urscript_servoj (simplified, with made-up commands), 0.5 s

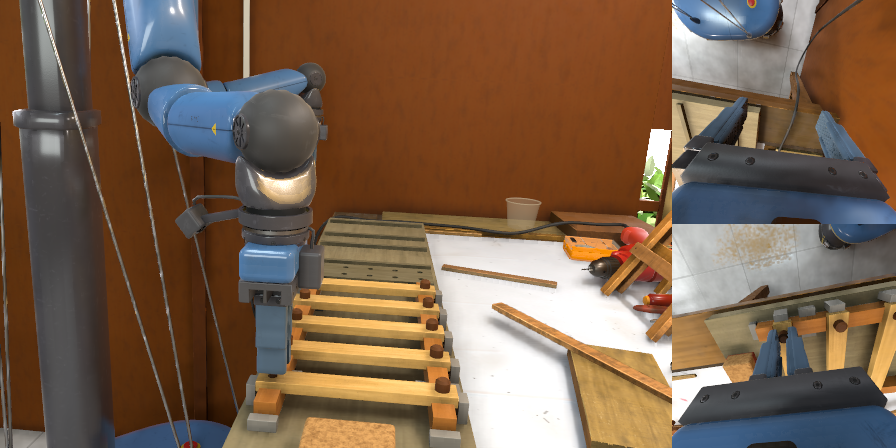R joints 65 10 83 0 -92 -52, 259 -594 82, 0 0 -100, 22 98 0, 13. L joints 18 -9 114 0 -105 -30, 363 305 137, 0 -1 -100, 21 98 -1, 94. Torso joints 815. Base. Camera 241 -1128 349, 13 96 -24, 99 -13 4
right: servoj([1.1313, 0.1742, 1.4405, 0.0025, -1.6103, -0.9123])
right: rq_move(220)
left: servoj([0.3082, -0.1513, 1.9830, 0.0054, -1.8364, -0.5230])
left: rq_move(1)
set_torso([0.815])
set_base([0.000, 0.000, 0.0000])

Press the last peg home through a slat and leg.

right: servoj([1.1306, 0.1825, 1.3992, 0.0002, -1.5842, -0.9118])
right: rq_move(186)
left: servoj([0.3030, -0.1504, 1.9846, 0.0039, -1.8392, -0.5182])
set_base([0.000, 0.000, 0.0002])
